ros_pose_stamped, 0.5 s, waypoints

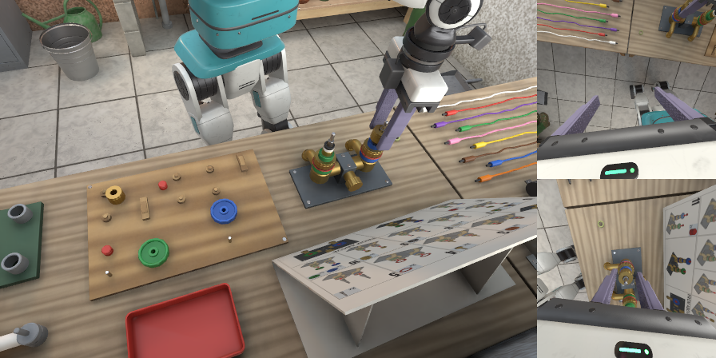R 568 -20 980, 0 0 -100, 86 -51 0, 44. L 341 228 1179, 0 0 -100, 0 -100 0, 128. Base. Camera 771 -459 1429, -43 36 -83, 57 82 6
right_pose: {position: {x: 0.5678, y: -0.0200, z: 0.9804}, orientation: {x: -0.869, y: -0.496, z: 0.000, w: 0.000}}
right_gripper: {position: 0.0436}
left_pose: {position: {x: 0.3415, y: 0.2283, z: 1.1786}, orientation: {x: 1.000, y: 0.000, z: 0.000, w: 0.000}}
left_gripper: {position: 0.1280}
base: {forward: 0.0000, left: 0.0000, turn_left: 0.000}

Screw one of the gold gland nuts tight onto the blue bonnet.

right_pose: {position: {x: 0.5670, y: -0.0198, z: 0.9811}, orientation: {x: -0.684, y: -0.730, z: 0.000, w: 0.000}}
left_pose: {position: {x: 0.3414, y: 0.2285, z: 1.1789}, orientation: {x: 1.000, y: 0.000, z: 0.000, w: 0.000}}
